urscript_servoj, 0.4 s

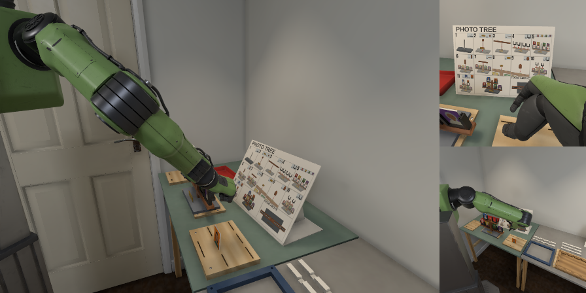R joints -43 62 96 -17 121, 338 -470 159, 36 38 -85, 62 -78 -8, 14, tips 15 26 125, 16 67 125, 7 44 74, -10 40 66. Torso joints 894. Base. Camera -323 -799 558, 86 42 -28, 43 -90 -3
servoj([-0.7473, 1.0828, 1.6764, -0.2954, 2.1122])
rq_move(217)
set_thumb([0.015, 0.026, 0.125])
set_index([0.016, 0.067, 0.125])
set_middle([0.007, 0.044, 0.074])
set_ring([-0.010, 0.040, 0.066])
set_torso([0.894])
set_base([0.000, 0.000, 0.0000])

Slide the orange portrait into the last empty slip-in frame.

servoj([-0.7826, 1.0116, 1.4846, -0.0329, 1.9613])
rq_move(216)
set_middle([0.007, 0.044, 0.073])
set_base([0.000, 0.000, 0.0005])
